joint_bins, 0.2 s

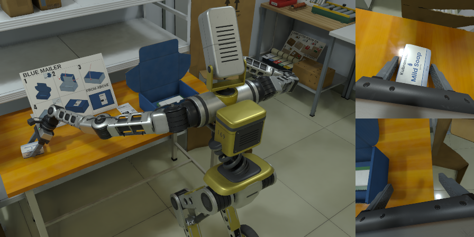R joints 39 66 -31 125 -121 77 34, 471 -277 866, 60 13 -79, 21 -98 0, 110. L joints 66 51 -58 31 -149 69 74, 498 714 772, 3 67 -74, 100 -5 0, 75. Torso joints 278. Base. Camera -879 776 1792, 70 -42 -57, -52 -86 0

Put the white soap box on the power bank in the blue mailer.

128 128 128 128 128 128 128 255 128 128 128 129 128 128 128 168 128 128 128 128
